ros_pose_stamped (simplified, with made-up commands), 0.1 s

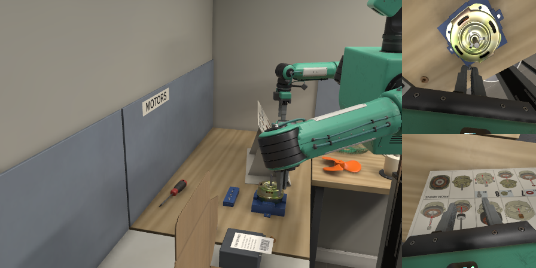R 267 -510 1072, 0 1 -100, 0 100 1, 50. L 360 -28 950, 0 1 -100, -87 -49 0, 8. Base. Camera 660 1187 1563, -1 -95 -32, -100 1 0
right_pose: {position: {x: 0.2666, y: -0.5105, z: 1.0716}, orientation: {x: -0.001, y: 1.000, z: 0.003, w: 0.000}}
right_gripper: {position: 0.0499}
left_pose: {position: {x: 0.3603, y: -0.0284, z: 0.9504}, orientation: {x: -0.864, y: 0.504, z: 0.001, w: 0.003}}
left_gripper: {position: 0.0082}
base: {forward: 0.0000, left: 0.0000, turn_left: 0.000}

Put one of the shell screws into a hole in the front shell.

right_pose: {position: {x: 0.2669, y: -0.5106, z: 1.0715}, orientation: {x: -0.001, y: 1.000, z: 0.003, w: 0.000}}
left_pose: {position: {x: 0.3604, y: -0.0280, z: 0.9481}, orientation: {x: -0.861, y: 0.508, z: -0.006, w: 0.002}}
left_gripper: {position: 0.0070}
base: {forward: 0.0000, left: -0.0001, turn_left: 0.000}
